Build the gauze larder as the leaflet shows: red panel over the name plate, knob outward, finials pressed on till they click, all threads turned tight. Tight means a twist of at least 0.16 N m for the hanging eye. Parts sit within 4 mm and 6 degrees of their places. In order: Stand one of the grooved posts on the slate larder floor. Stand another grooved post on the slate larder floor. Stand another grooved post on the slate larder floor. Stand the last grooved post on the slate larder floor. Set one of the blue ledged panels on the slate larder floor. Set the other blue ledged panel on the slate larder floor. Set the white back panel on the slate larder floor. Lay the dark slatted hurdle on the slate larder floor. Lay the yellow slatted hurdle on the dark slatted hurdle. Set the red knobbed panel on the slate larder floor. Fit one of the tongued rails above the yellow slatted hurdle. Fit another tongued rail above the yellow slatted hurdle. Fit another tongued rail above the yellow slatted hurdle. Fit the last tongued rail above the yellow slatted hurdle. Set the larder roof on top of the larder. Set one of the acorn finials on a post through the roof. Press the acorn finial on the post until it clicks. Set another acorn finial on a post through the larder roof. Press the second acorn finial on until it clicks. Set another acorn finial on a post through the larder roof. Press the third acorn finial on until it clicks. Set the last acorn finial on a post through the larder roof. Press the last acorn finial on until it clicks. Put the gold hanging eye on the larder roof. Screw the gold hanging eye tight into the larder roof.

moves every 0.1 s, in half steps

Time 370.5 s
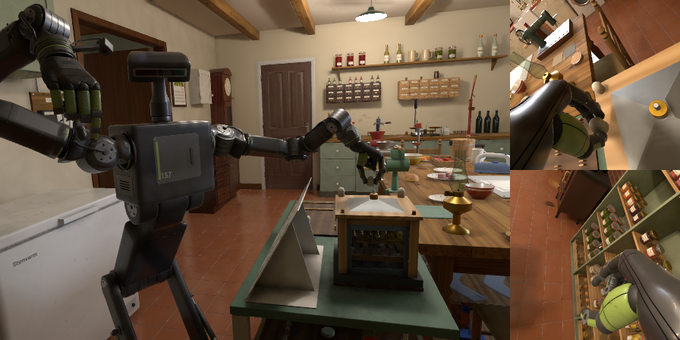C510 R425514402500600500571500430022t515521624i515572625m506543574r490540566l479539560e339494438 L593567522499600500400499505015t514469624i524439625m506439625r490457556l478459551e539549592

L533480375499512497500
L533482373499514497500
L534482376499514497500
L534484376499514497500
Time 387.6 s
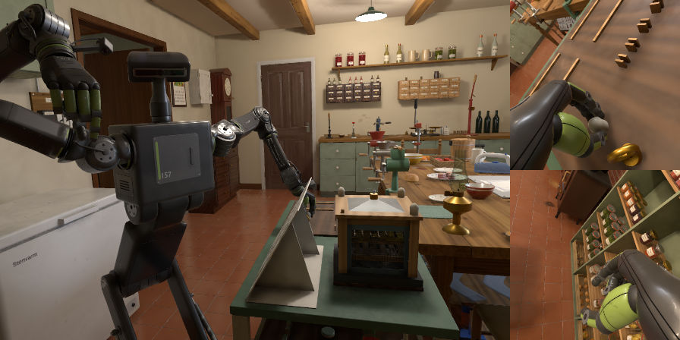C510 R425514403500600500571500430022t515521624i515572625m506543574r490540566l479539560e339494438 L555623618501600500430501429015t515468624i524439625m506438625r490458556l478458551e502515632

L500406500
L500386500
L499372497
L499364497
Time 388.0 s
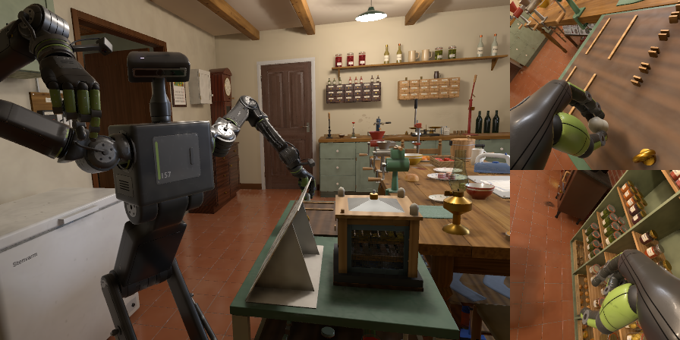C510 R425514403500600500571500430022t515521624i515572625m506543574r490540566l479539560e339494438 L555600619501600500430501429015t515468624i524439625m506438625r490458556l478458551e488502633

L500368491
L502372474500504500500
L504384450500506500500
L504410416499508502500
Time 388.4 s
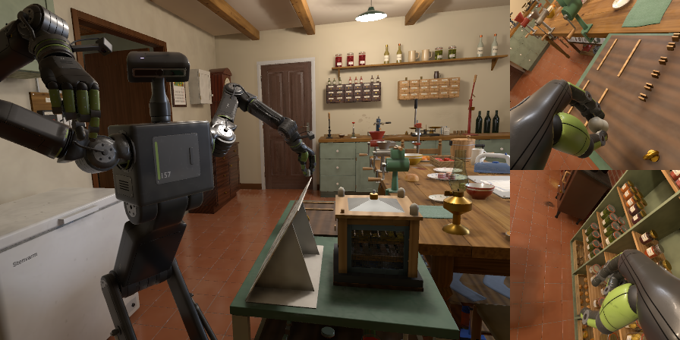C510 R424514403500600500571500430022t515521624i515572625m506543574r490540566l479539560e339494438 L555573613502600501428502430015t515468624i524439625m506438625r490458556l478458551e477489629

L507440388499512502500
L509470371500514500500
L509488364500514500500
L509498364499514502500
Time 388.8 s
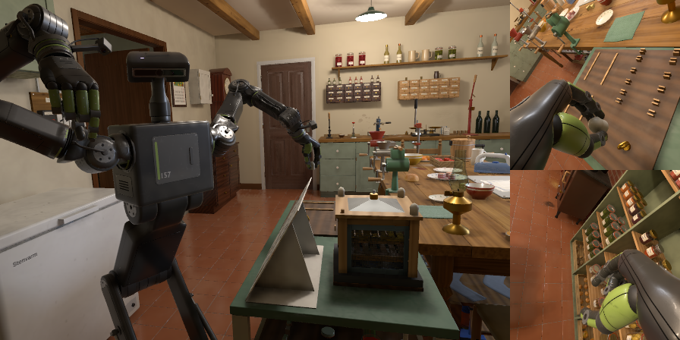C510 R424514403500600500571500430022t515521624i515572625m506543574r490540566l479539560e339494438 L556564587501600501422502437015t515468624i524439625m506438625r490458556l478458551e488487625

L507498368499516502500
L507498377498514499500
L506498386498512499500
L507496393498512499500
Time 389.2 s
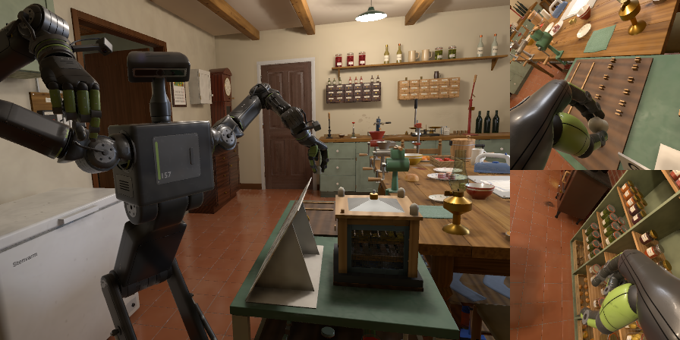C510 R425514403500600500571500430022t515521624i515572625m506543574r490540566l479539560e339494438 L557564561501600501416502445015t515468624i524439625m506438625r490458556l478458551e511493616

L505496396498512499500e565484421
L505496396498512499500e544454404
L505494385497512501500e535448387
L505494371497514501500e533456375
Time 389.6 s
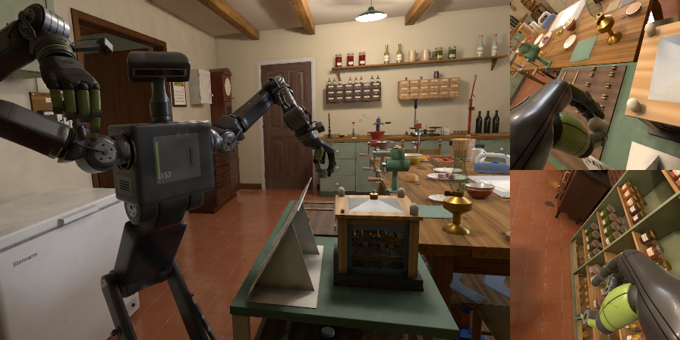C510 R425514403500600500571500430022t515521624i515572625m506543574r490540566l479539560e339494438 L558563542501600501413502451015t515468624i524439625m506438625r490458556l478458551e522486596

L505494362498516499500e541486379
L505494362498516499500e550520393
L504496364497516501500e548540401
L506496365497516501500e538540398
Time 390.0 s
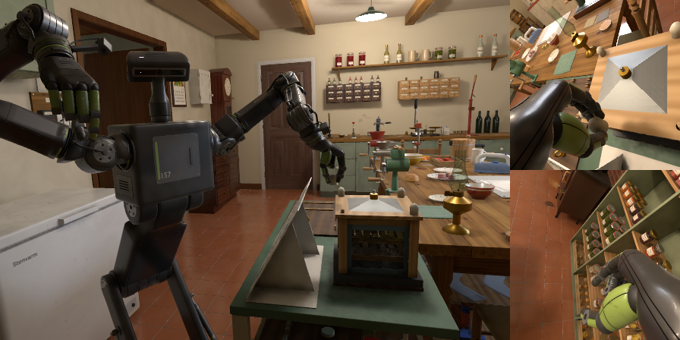C510 R425514402500600500571500430022t515521624i515572625m506543574r490540566l479539560e339494438 L559563510500600502408501462015t515468624i524439625m506438625r490458556l478458551e532488571

L506508378498516499500e526536400
L504524394496514498500e511528406
L501538430e506524433
L501544469496504498500e506524463
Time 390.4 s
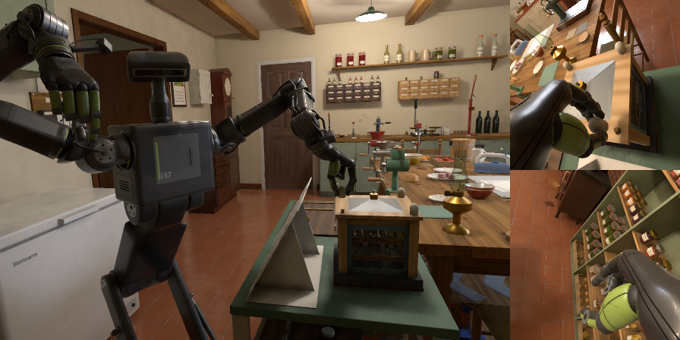C510 R425514402500600500571500430022t515521624i515572625m506543574r490540566l479539560e339494438 L559568488500600501405500469015t515468624i524439625m506438625r490458556l478458551e536495552

L501528494e506516485
L501510503
hold
hold
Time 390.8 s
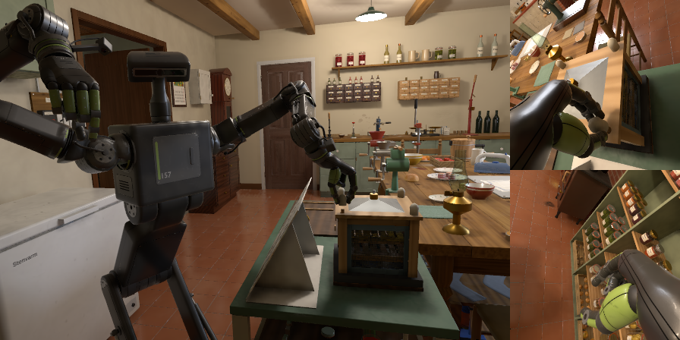C510 R425514402500600500571500430022t515521624i515572625m506543574r490540566l479539560e339494438 L559572487501600500405501470015t515468624i524439625m506438625r490458556l478458551e536497551

hold
L502498501
L501502503502500501500
L500512504504500500500e504510493
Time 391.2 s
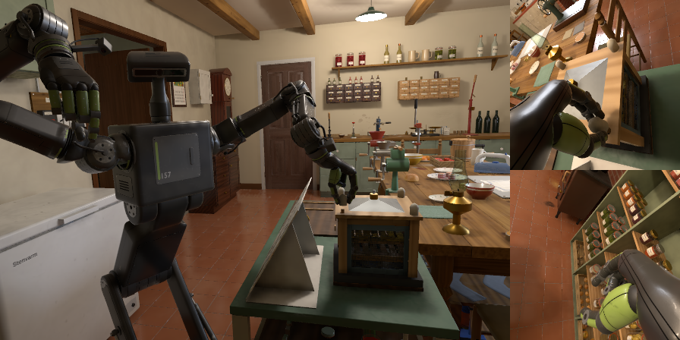C510 R425514402500600500571500430022t515521624i515572625m506543574r490540566l479539560e339494438 L560572487500600501405501470015t515468624i524439625m506438625r490458556l478458551e536497551

L500516504504500500500e506518492
L501514503
L500514504
L500514504
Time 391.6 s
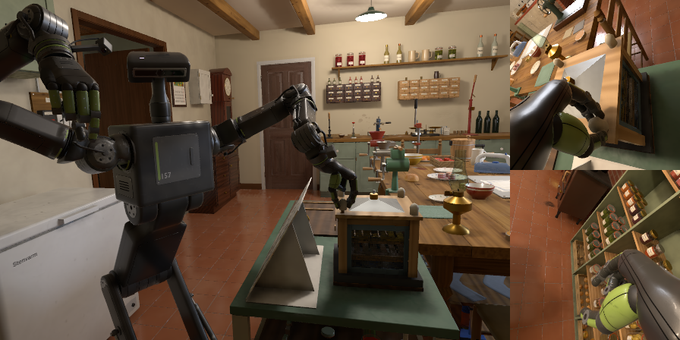C510 R425514402500600500571500430022t515521624i515572625m506543574r490540566l479539560e339494438 L560576487500600503405501470015t515468624i524439625m506438625r490458556l478458551e537500550

L500512504
hold
L499500502
hold
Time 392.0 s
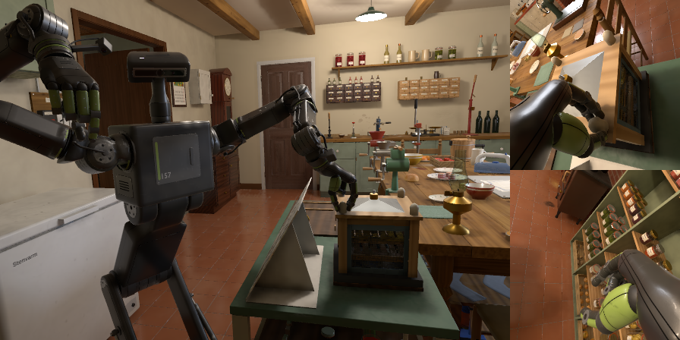C510 R425514402500600500571500430022t515521624i515572625m506543574r490540566l479539560e339494438 L560577487500600503405501470015t515468624i524439625m506438625r490458556l478458551e538500549

hold
Lm499506498r499499500
hold
L499496506
hold
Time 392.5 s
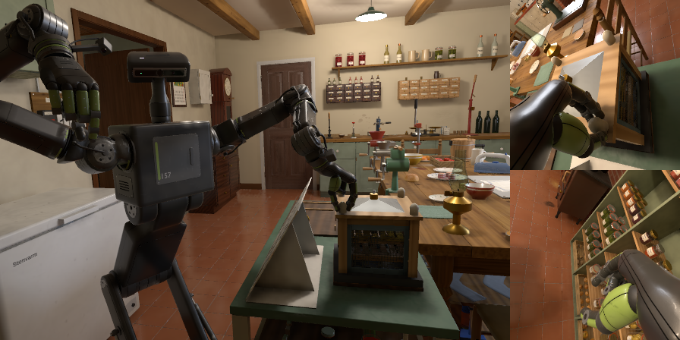C510 R425514402500600500571500430022t515521624i515572625m506543574r490540566l479539560e339494438 L560577487500600503405501470015t516468624i524439625m506439625r490457556l478458551e538500549

hold
hold
Lt500494498i500503499m500503498
Lt500499500i500501500m500501500
Lt500502500i500498500m500498500
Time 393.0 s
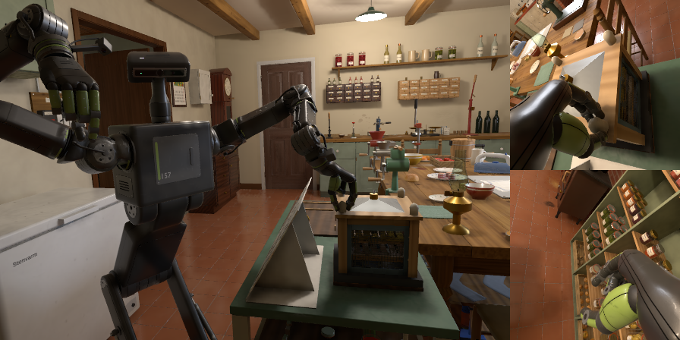C510 R425514402500600500571500430022t515521624i515572625m506543574r490540566l479539560e339494438 L560577487500600503405501470015t516469624i524439625m506438625r490457556l478458551e538500550

Lt500504500i500496500m500496500
Lt500507500i500492500m500492500r500501501l500501501
Lr500503503l501503503
Lr500502506l500501504
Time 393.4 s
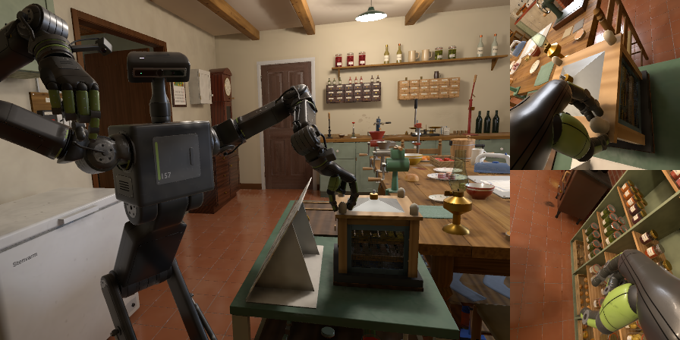C510 R425514402500600500571500430022t515521624i515572625m506543574r490540566l479539560e339494438 L559577487500600503405501470029t515475624i524432625m506431625r490459557l478459552e538500550

Lt500501500m501499500r500501504l501502504
Lr500500503l501501506
Lr500500502l501501504
Lr500500502
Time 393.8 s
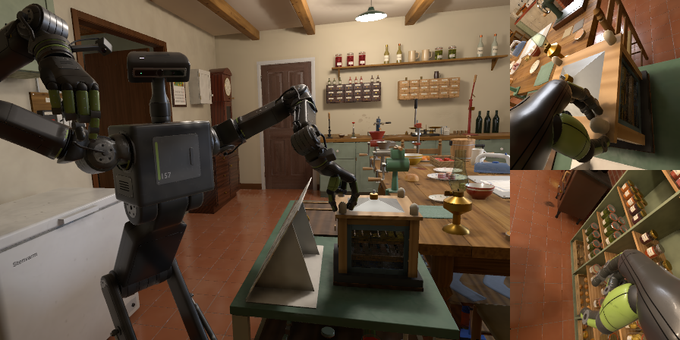C510 R425514402500600500571500430022t515521624i515572625m506543574r490540566l479539560e339494438 L560577487500600503405501470031t515476624i524430625m507430625r490460562l479461558e538500550

Lr500500502l500500502
L501492503r500500502
L499476502r500500502
L499462502r500500502
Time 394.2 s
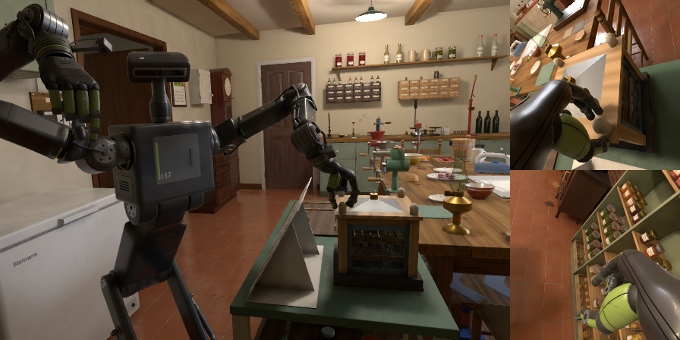C510 R425514402500600500571500430022t515521624i515572625m506543574r490540566l479539560e339494438 L559574487500600503404501470031t515476624i524430625m507430625r490460565l478461560e537499550

L499460502
L499468502
L502480501
hold
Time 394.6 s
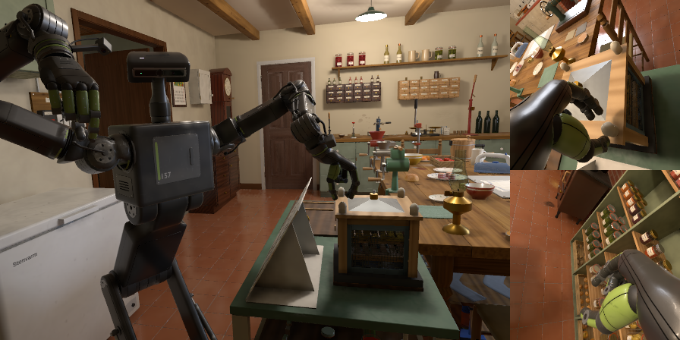C510 R425514402500600500571500430022t515521624i515572625m506543574r490540566l479539560e339494438 L560569487500600503405501470031t515476624i524430625m507430625r490460566l479461560e536496551

hold
L498500504
L498500504t500495500i500505500m500505500
L498502504
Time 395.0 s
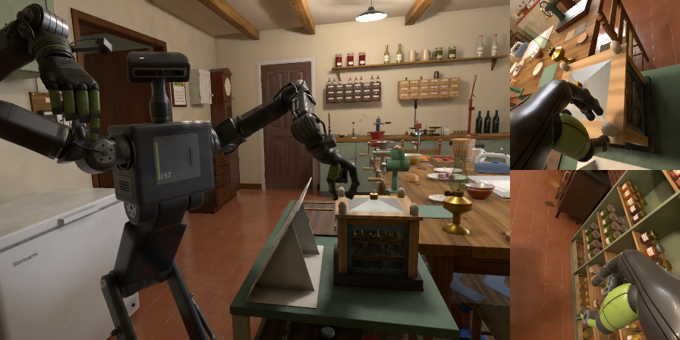C510 R425514402500600500571500430022t515521624i515572625m506543574r490540566l479539560e339494438 L560569487500600503405501470029t516475624i524431625m507431625r490460566l479461560e536496551

Li500505500m500505500
Lt499496500i500505500m500505500
Lt499496500i500505500m500505500
Lt500496500i500505500m500505500
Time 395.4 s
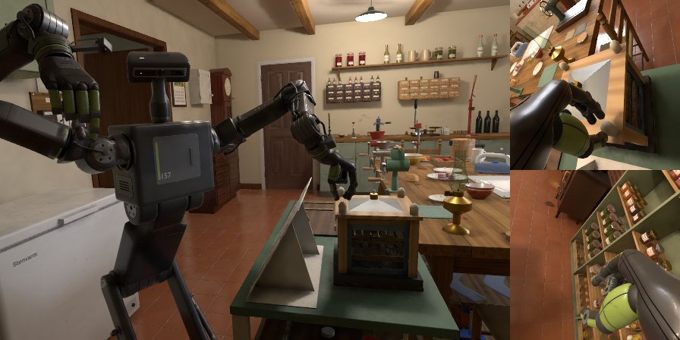C510 R425514402500600500571500430022t515521624i515572625m506543574r490540566l479539560e339494438 L559569487500600503405501470015t515469624i524439626m507439625r490460566l479461560e536497551

L501498503t500496500i500506500m500506500
Lt500496500i500506500m500505500
Lt500496500i500506500m500506500
Lt500496500i500506500m500506500
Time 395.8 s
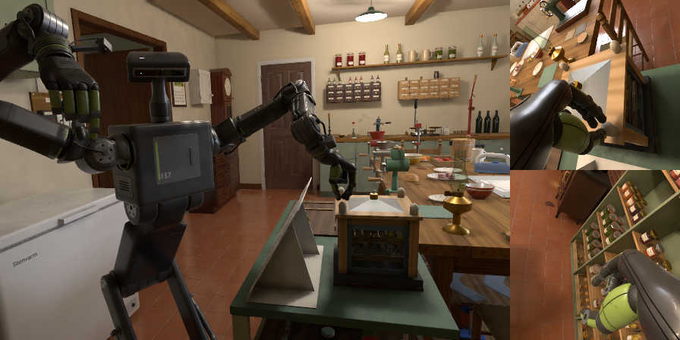C510 R425514402500600500571500430022t515521624i515572625m506543574r490540566l479539560e339494438 L560569487500600503405501470005t515465624i524445626m507444626r490460566l479461560e536497551

L499502502t500495500m500505500
L499510502t500495500
L501516503t500495500
L500518504t500498499i499502499m500502499
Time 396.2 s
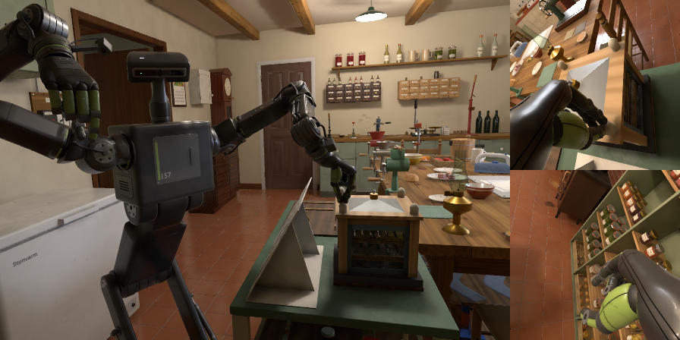C510 R425514402500600500571500430022t515521624i515572625m506543574r490540566l479539560e339494438 L560571487501600503405501470000t515460625i524449626m506451625r490460566l479461560e536497550

L500520504t501488495i498506497m499505497r500500498l500500498e507514495
L500526504t501492497i499506498m500503499e508518493
L500530504r500500497
L498528504i498506498r500499498l501499498
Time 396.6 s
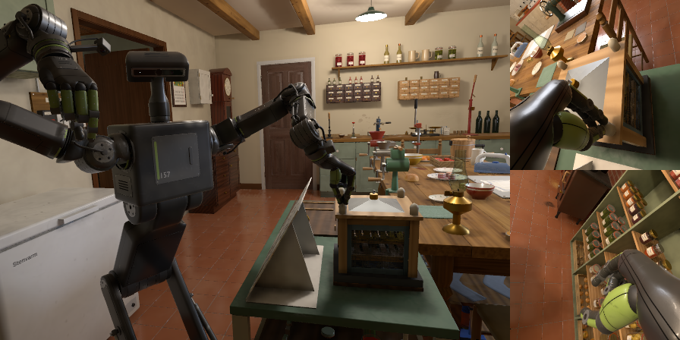C510 R424514402501600500571499430022t515521624i515572625m506543574r490540566l479539560e339494438 L560572487502600502405502470000t515460624i525449626m506453623r490460564l478461558e537499550

L501522503
L501506503
L501490503
L501478503
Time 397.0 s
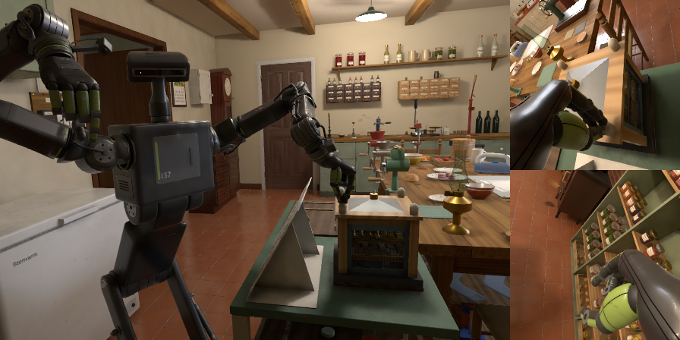C510 R425514402500600500571500430022t515521624i515572625m506543574r490540566l479539560e339494438 L560571487500600503405501470000t516459624i524451625m507452624r490459563l479460557e537498551

L499472502m499501499
L498480504t500492498i499503499m499502499
Lt500491497r500500499
Lt501490496i498504498m500504498l500500499
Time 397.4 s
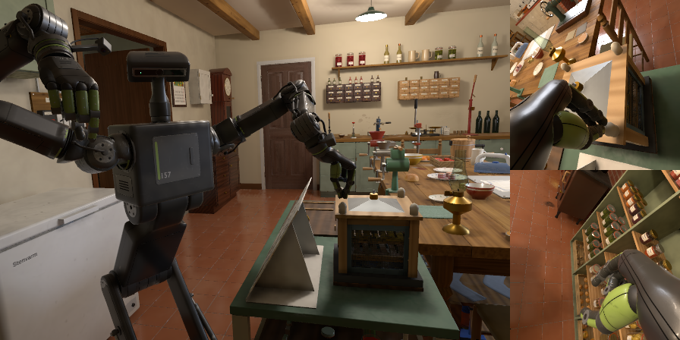C510 R424514402500600500571500430022t515521624i515572625m506543574r490540566l479539560e339494438 L559568487500600503405501470000t515458624i524450625m506451625r490459562l479460557e536496551

Lt501490496i498505498
Lt501489496i498506498r500500499l500500499
L499496502t501488496m499505498
L498478504t501494497i500500499m500500499
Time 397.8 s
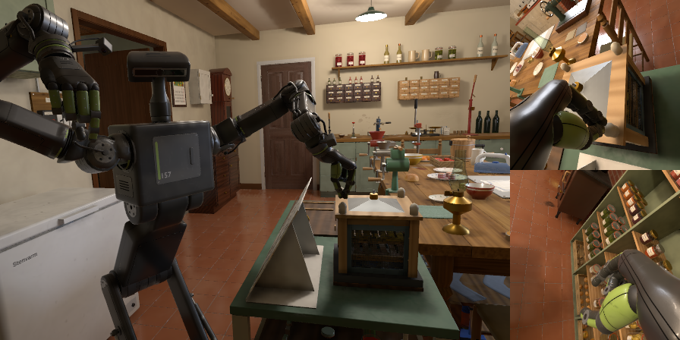C510 R425514402500600500571500430022t515521624i515572625m506543574r490540566l479539560e339494438 L560568487500600503405501470000t515458624i523450626m506451625r490459561l479460556e536496551

L498454504t500509500i502488501m501487501r500500502l500500502
L500432504t500522501i503477501m501473503l501501503
L501420503t499524501i501479500m501479501e485474510
L499426502t499516500i499485499m499486499r500500502l500500502e487478507
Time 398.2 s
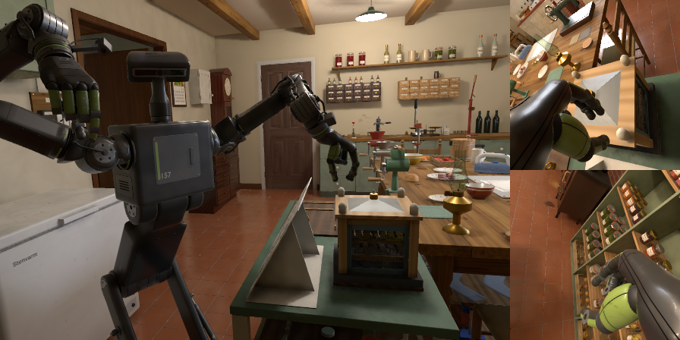C510 R425514402500600500571500430022t515521624i515572625m506543574r490540566l479539560e339494438 L560555487500600503405501470030t515475625i526432627m507429627r490459563l479461558e534491554

L499444502t500507500i498493499r500500502e492484502
L501468503m499497500r500500502l500500501
L501488503
hold
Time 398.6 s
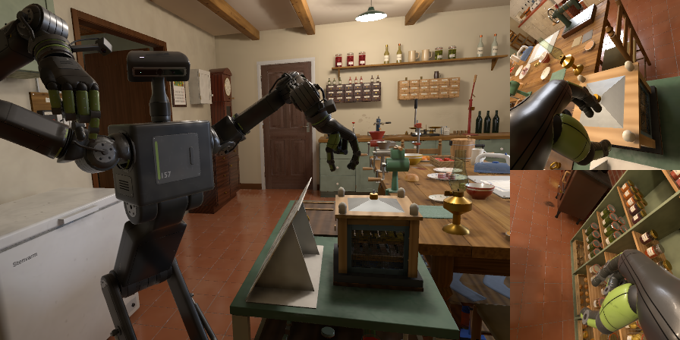C510 R425514402500600500571500430022t515521624i515572625m506543574r490540566l479539560e339494438 L560548487500600503404501470043t515482624i524425626m506424625r490459565l479461559e533489555

hold
L510508528
L522518557500498500500
L533526588500496500500
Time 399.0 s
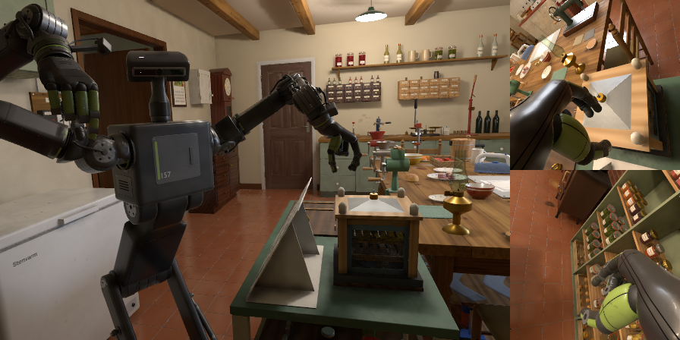C510 R425514402500600500571500430022t515521624i515572625m506543574r490540566l479539560e339494438 L563550494500600503405501470043t515482625i524425626m506424625r490459566l479461559e534490560

L541532606500494500500
L546536615498494499500e513544604
L545538616500494500500
L539540618500494500500
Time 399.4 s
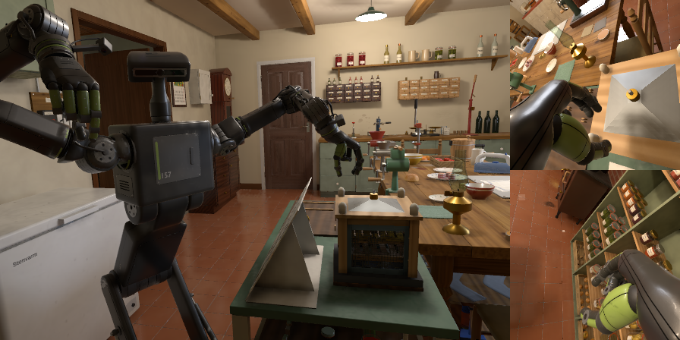C510 R425514403500600500571500430022t515521624i515572625m506543574r490540566l479539560e339494438 L572559519500600502406501465043t515482625i524425626m506424625r490459566l479461559e536498581

L532538619500496500500
L521540622500494500500
L511540624500494500500
L500540624500494500500
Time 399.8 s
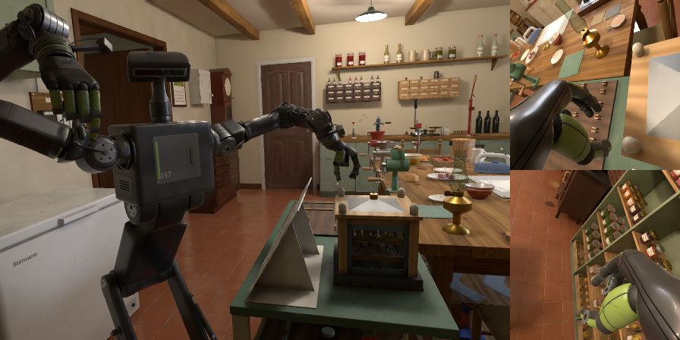C510 R425514402500600500571500430022t515521624i515572625m506543574r490540566l479539560e339494438 L576568545500600501408500462043t515482625i524425626m506424625r490459566l479461560e532514605

L487540622500494500500
L476540618500494500500e431672579
L468542616500494500500e414666559
L460540619501494498500e397642545
